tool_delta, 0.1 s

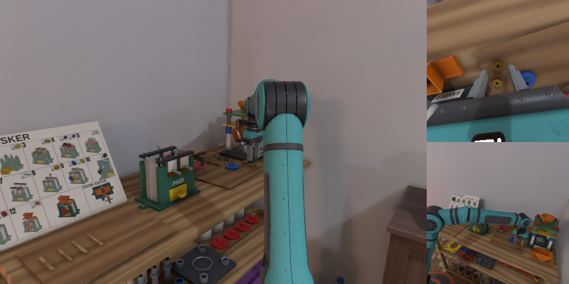R 180 400 1256, 0 100 0, -66 0 -75, 46. Base. Camera 464, 0 26 97, 100 0 0

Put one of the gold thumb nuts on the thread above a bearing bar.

R500500504500500499500 B500500500
